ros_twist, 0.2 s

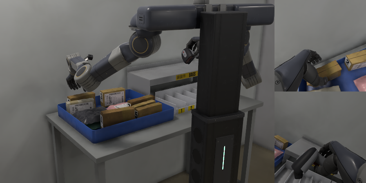R 554 -278 1126, 32 33 -89, 89 20 40, 37, tips 15 18 124, 21 70 125, 4 70 125, -13 70 121, -28 67 109. L 677 358 952, 9 -33 -94, -97 -26 0, 63, tips 15 -8 124, 21 -86 125, 4 -86 125, -12 -87 122, -28 -89 109. Base. Camera -1013 671 1461, 89 -34 -30, -36 -93 -1

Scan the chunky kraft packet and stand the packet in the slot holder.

right_twist: {linear: {x: 0.000, y: 0.000, z: 0.000}, angular: {x: 0.00, y: 0.00, z: 0.00}}
right_gripper: {position: 0.023}
right_thumb: {thumb_x: 0.000, thumb_y: 0.000, thumb_z: 0.000}
right_index: {index_x: 0.000, index_y: 0.000, index_z: 0.000}
right_middle: {middle_x: 0.000, middle_y: 0.000, middle_z: 0.000}
right_ring: {ring_x: 0.000, ring_y: 0.000, ring_z: 0.000}
right_little: {little_x: 0.000, little_y: 0.000, little_z: 0.000}
left_twist: {linear: {x: 0.000, y: -0.003, z: -0.001}, angular: {x: 0.00, y: 0.00, z: 0.00}}
left_gripper: {position: 0.063}
left_thumb: {thumb_x: 0.000, thumb_y: 0.000, thumb_z: 0.000}
left_index: {index_x: 0.000, index_y: 0.000, index_z: 0.000}
left_middle: {middle_x: 0.000, middle_y: 0.000, middle_z: 0.000}
left_ring: {ring_x: 0.000, ring_y: 0.000, ring_z: 0.000}
left_little: {little_x: 0.000, little_y: 0.000, little_z: 0.000}
cmd_vel: {linear: {x: 0.000, y: 0.000}, angular: {z: 0.00}}
